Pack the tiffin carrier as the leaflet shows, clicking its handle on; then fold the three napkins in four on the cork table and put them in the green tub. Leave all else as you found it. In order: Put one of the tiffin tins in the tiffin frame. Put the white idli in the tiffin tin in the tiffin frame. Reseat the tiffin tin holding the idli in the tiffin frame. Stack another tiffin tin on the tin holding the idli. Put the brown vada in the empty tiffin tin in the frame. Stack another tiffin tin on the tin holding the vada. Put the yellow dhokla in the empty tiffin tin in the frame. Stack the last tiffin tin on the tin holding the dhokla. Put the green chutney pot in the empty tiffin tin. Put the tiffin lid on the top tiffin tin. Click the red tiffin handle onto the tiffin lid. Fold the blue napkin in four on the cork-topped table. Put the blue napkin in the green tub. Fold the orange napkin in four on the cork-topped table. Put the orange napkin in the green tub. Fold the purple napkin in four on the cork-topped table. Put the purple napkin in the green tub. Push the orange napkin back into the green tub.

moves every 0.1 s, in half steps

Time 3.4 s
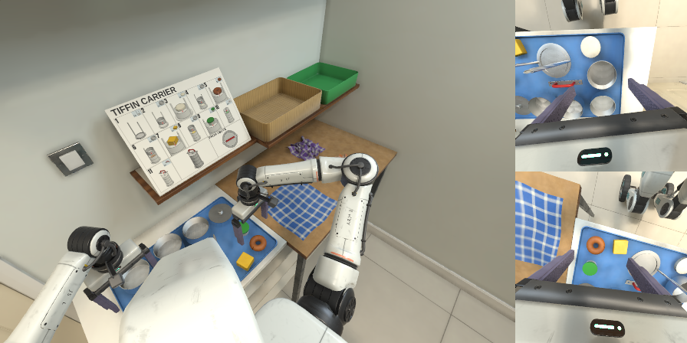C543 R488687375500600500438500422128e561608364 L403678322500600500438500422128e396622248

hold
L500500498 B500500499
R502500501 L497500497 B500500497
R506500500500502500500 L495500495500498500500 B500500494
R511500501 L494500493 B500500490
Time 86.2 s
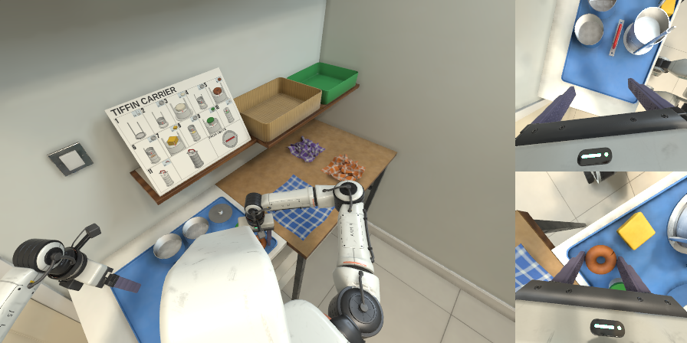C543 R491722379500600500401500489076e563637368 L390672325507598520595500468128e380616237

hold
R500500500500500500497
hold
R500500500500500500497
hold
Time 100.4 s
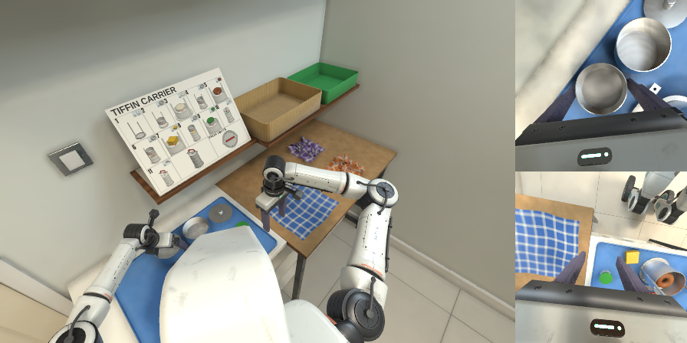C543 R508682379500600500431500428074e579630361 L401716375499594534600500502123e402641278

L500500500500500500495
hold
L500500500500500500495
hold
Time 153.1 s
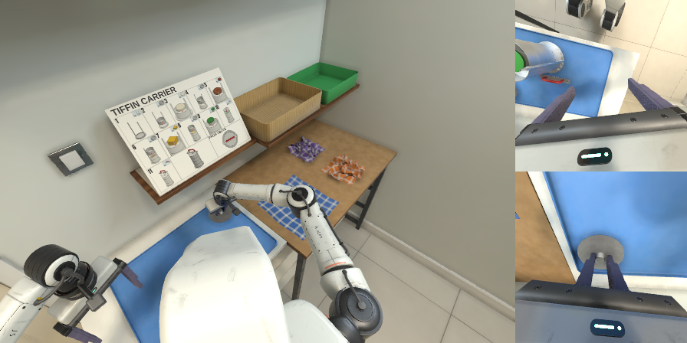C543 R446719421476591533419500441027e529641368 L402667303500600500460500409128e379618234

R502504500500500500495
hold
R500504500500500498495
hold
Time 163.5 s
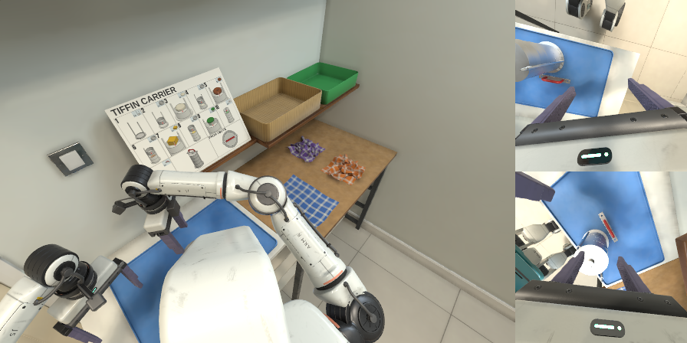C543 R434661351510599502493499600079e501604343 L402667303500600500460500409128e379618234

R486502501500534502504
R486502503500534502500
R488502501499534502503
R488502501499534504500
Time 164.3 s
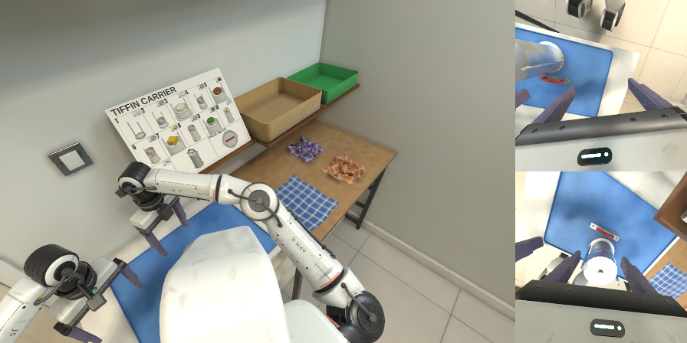C543 R428662352506600497545500589097e497606341 L402667303500600500460500409128e379618234

R476544510500534502508
R472554513500534502500
R474562513500532500500
R482576509500520500500
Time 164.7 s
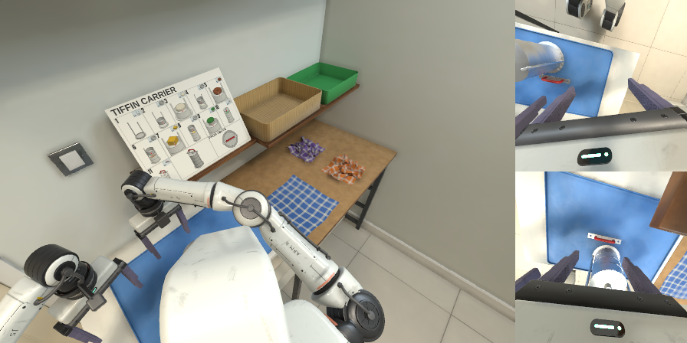C543 R422674355505600495567500574105e492613341 L402667303500600500460500409128e379618234

R491590504
R497596505
R500596506
R503588512
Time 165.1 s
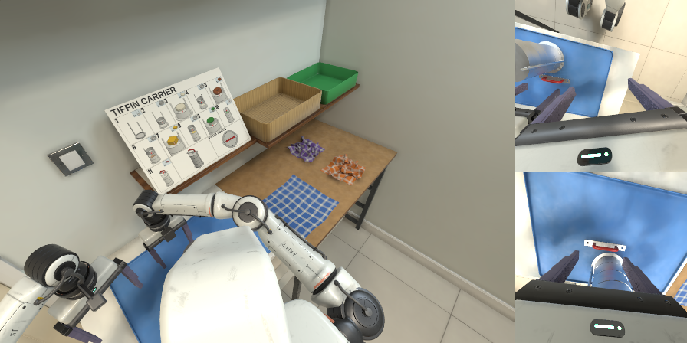C543 R421695356505600495569500572105e491622344 L402667303500600500460500409128e379618234

R508576516e506528515
R508556516e504518509
R505534511
R503514505
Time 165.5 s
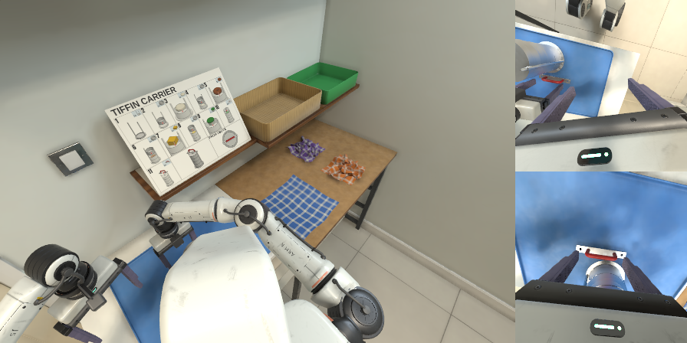C543 R423708359505600495569500572105e492627347 L402667303500600500460500409128e379618234

R500504502
R500500500
hold
R500500500
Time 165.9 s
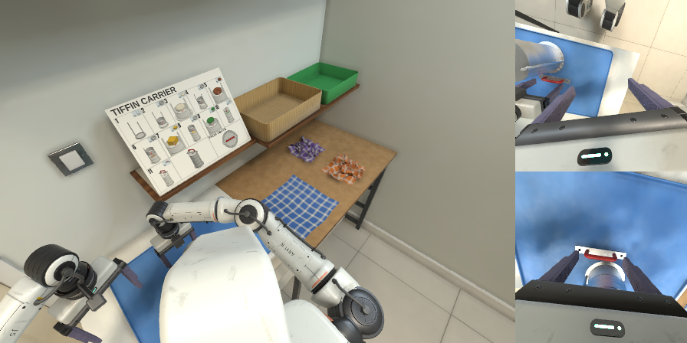C543 R423708359505600495569500573105e492628347 L402667303500600500460500409128e379618234

R500504500
R500512500
R500522498
R500528498
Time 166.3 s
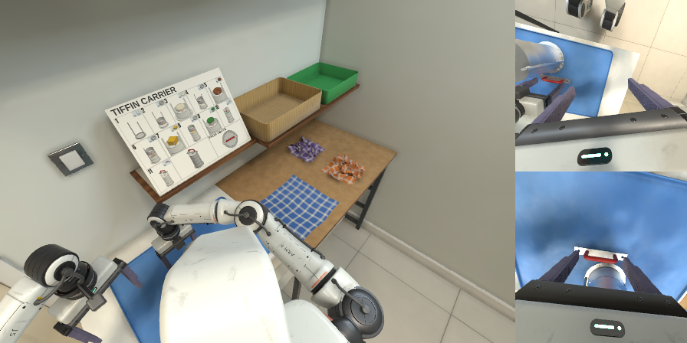C543 R423712359505600495569500573105e492629347 L402667303500600500460500409128e379618234

R500532498
R500534498
R500530498
R500526498
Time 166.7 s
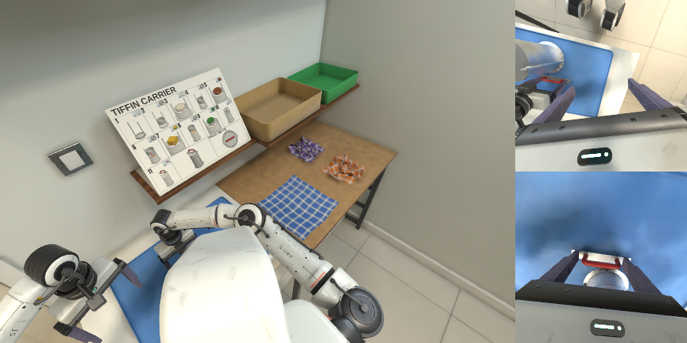C543 R423719358505600495569500573105e491633347 L402667303500600500460500409128e379618234

R502520500
R500512500
R500506500
hold
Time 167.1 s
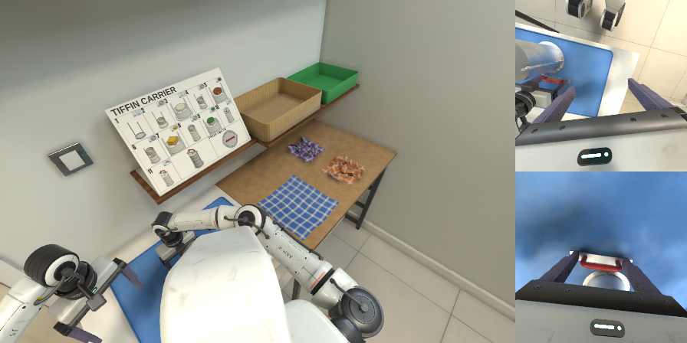C543 R423721358505600495569500573105e491634347 L402667303500600500460500409128e379618234

hold
R500502500500500500471
hold
hold
hold
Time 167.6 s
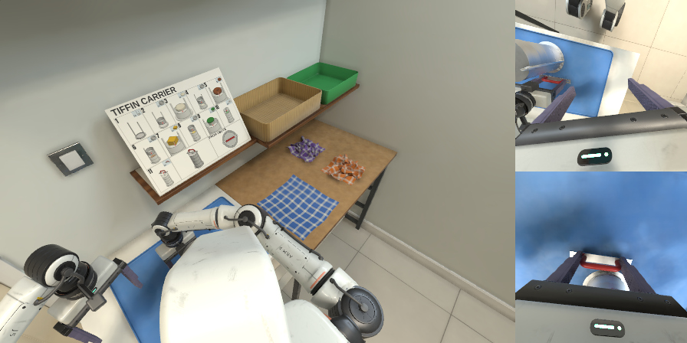C543 R423721358504600496569500572090e491634347 L402667303500600500460500409128e379618234

hold
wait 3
R500490498
R500474498
R499454496
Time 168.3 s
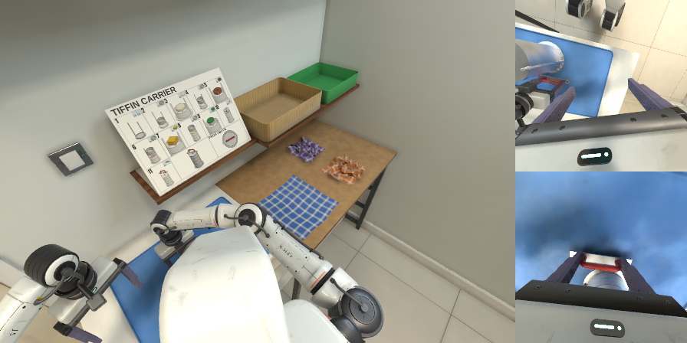C543 R423717358504600496569500573090e491633347 L402667303501600500460500409128e379618234

R498438492
R496430491
R497428488
R500428490
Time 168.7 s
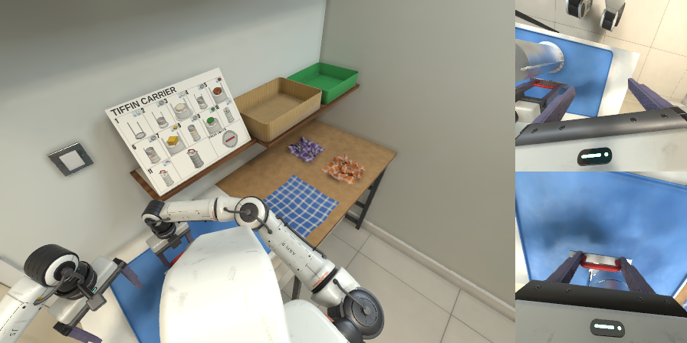C543 R422701356504600496569500573090e492625346 L402667303501600500460500409128e379618234

R502428493
R505428495
R505426495
R505426497
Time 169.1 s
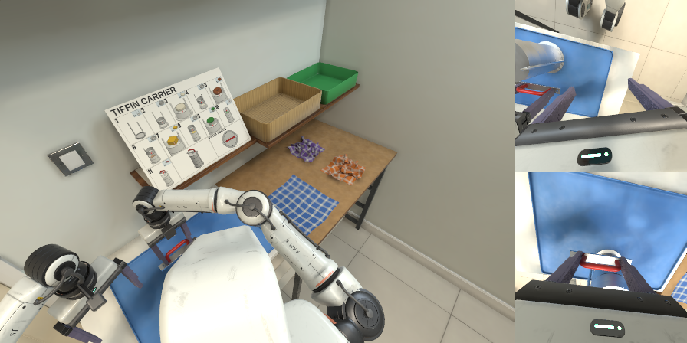C543 R423685355504600496569500572090e494617345 L402667303501600500460500409128e379618234

R505428497
R507428496500502500500
R510428498
R512428497500502500500
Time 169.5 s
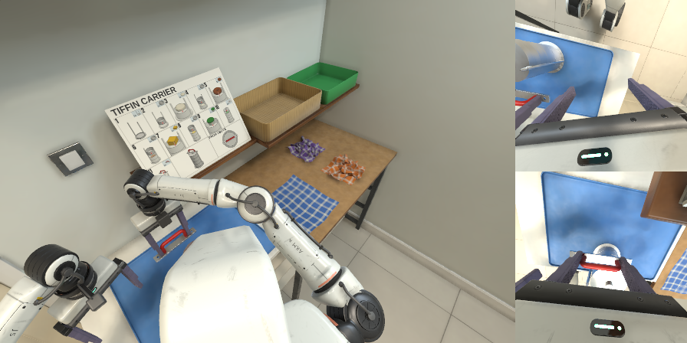C543 R425669354504600496570500572090e495610342 L402667303500600500460500409128e379618234

R514430497500504498500
R517436496
R525446494500502500500
R545468489e551458516
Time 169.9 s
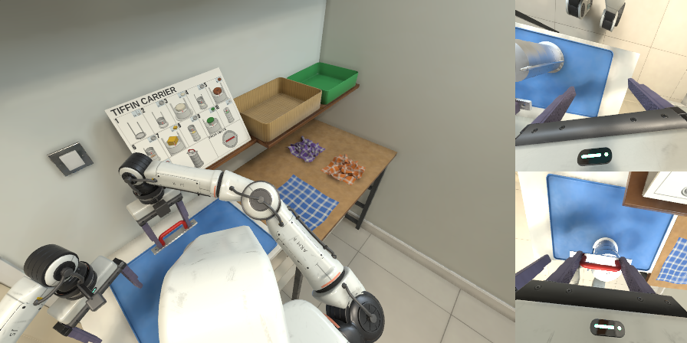C543 R430656353504600496571500570090e498604340 L402667303501600500460500409128e379618234

R560486483
R563496480
R557500482
R540500486
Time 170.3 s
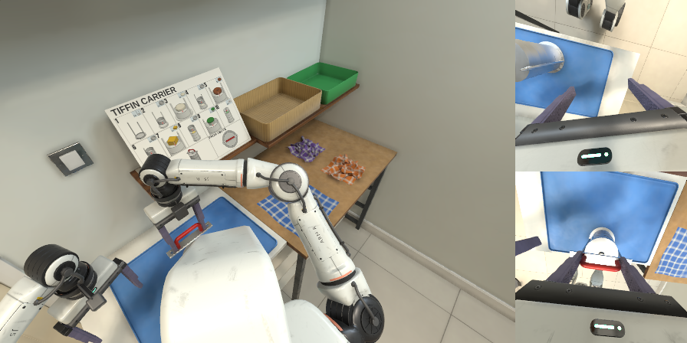C543 R443655349504600496571500570090e513596346 L402667303501600500460501409128e379618234

R525500492
R511500495
hold
hold
R500500500
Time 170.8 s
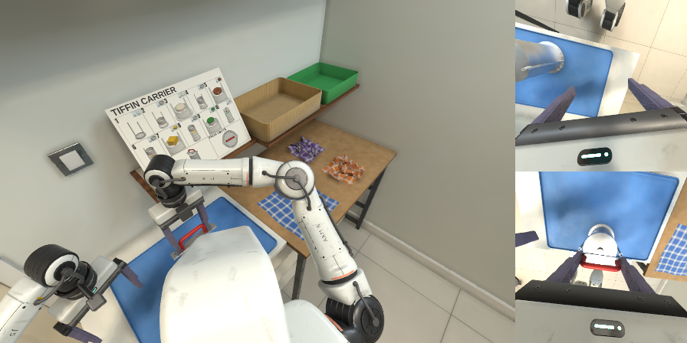C543 R445655348504600495571500570090e517596347 L402667303501600500460500409128e379618234

hold
R500504500
R500508500
R500514500
R500518498
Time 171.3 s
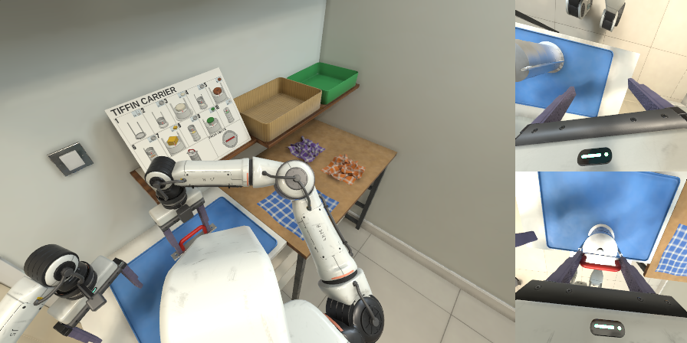C543 R445657348504600495571500570090e517596348 L402667303500600500460500409128e379618234

R501520498
R501520498
R500518498
R500516500500502500500
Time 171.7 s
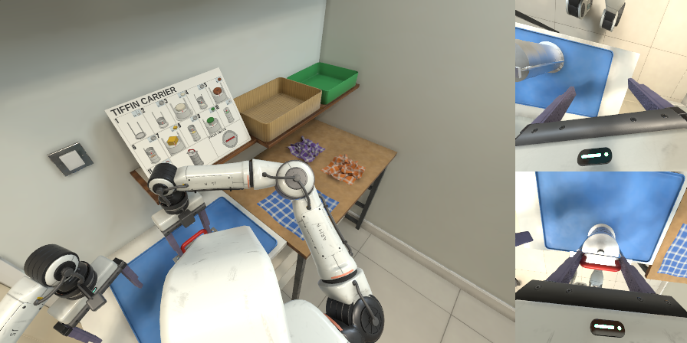C543 R445661347504600495571500570090e517597349 L402667303500600500460500409128e379618234

R500512500
R500508500
hold
hold
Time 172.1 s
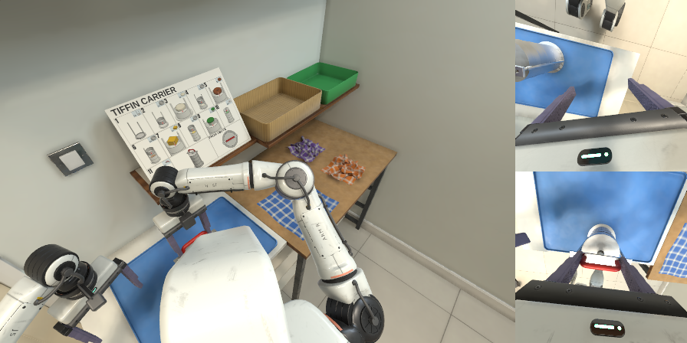C543 R445663347504600495572500570090e517598350 L402667303500600500460500409128e379618234

hold
R500500500
R502502500
R502504500
R500506500
R500506500
